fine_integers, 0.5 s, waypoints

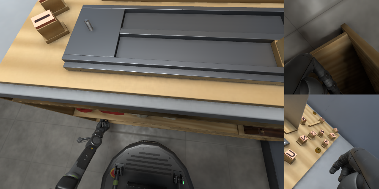R 407 -384 975, 20 6 -98, 96 20 20, 25, tips 15 19 125, 15 74 125, 6 43 74, -10 40 66, -22 39 60. L 392 362 168, 98 14 -16, 16 2 99, 0, tips -3 -56 116, 19 -35 119, 9 -56 127, -10 -43 56, -22 -42 51. Base. Head 7 42. Camera 305 9 1005, 32 9 -94, 11 -99 -6
40686,-38384,97523,18944,23448,2571,2497,1480,1882,12456,1516,7429,12531,645,4329,7370,-1008,4009,6585,-2161,3923,5970,39202,36210,16808,12493,14460,12263,0,-264,-5572,11568,1920,-3479,11882,884,-5566,12739,-1011,-4312,5588,-2204,-4186,5079,0,0,0,1203,7386

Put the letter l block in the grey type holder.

40693,-38367,97523,18944,23451,2561,2512,1501,1922,12457,1511,7361,12547,644,4330,7381,-1017,4082,6508,-2142,3898,5921,39070,35253,17002,11189,15850,11233,15,1802,-7444,10680,1840,-3231,11764,372,-3188,11364,-1021,-4324,5576,-2170,-4190,5081,-2,2,0,1200,7386
